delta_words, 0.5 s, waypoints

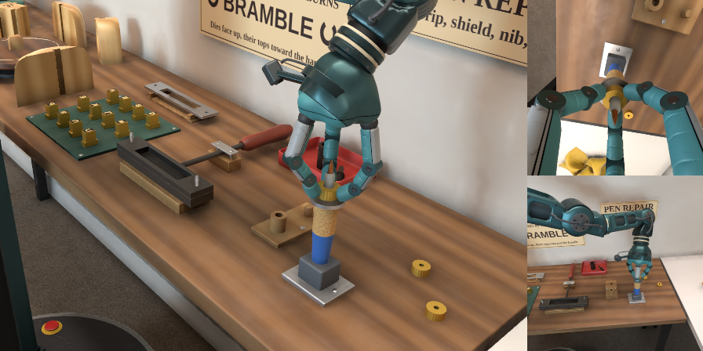R 96 354 635, 0 100 0, 91 0 42, 23, tips 0 -20 152, 17 10 152, -17 10 152. Base. Camera 507, 2 48 88, 100 -5 0

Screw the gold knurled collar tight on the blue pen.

R right 0 ccw 13 open 4t500498500i501501500m498501500 B500500500
